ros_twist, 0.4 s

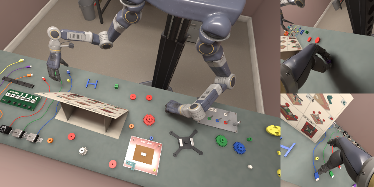R 468 -501 114, 0 0 -100, 96 29 0, 96, tips 15 -12 123, 21 106 124, 4 106 125, -13 107 122, -28 104 102. L 298 211 18, 0 0 -100, 23 97 0, 10, tips 15 -31 125, 24 -55 126, 6 -58 125, -10 -40 66, -21 -39 60. Base. Camera 726 193 921, -42 -21 -88, -50 86 3

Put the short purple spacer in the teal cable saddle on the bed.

right_twist: {linear: {x: 0.000, y: 0.000, z: 0.000}, angular: {x: 0.00, y: 0.00, z: 0.00}}
right_gripper: {position: 0.096}
right_thumb: {thumb_x: 0.000, thumb_y: 0.000, thumb_z: 0.000}
right_index: {index_x: 0.000, index_y: 0.000, index_z: 0.000}
right_middle: {middle_x: 0.000, middle_y: 0.000, middle_z: 0.000}
right_ring: {ring_x: 0.000, ring_y: 0.000, ring_z: 0.000}
right_little: {little_x: 0.000, little_y: 0.000, little_z: 0.000}
left_twist: {linear: {x: 0.031, y: -0.007, z: 0.150}, angular: {x: 0.00, y: 0.00, z: 0.27}}
left_gripper: {position: 0.000}
left_thumb: {thumb_x: 0.001, thumb_y: -0.014, thumb_z: -0.004}
left_index: {index_x: -0.001, index_y: 0.008, index_z: -0.003}
left_middle: {middle_x: 0.000, middle_y: 0.008, middle_z: -0.004}
left_ring: {ring_x: 0.000, ring_y: 0.000, ring_z: -0.012}
left_little: {little_x: 0.000, little_y: 0.000, little_z: -0.008}
cmd_vel: {linear: {x: 0.000, y: 0.000}, angular: {z: 0.000}}
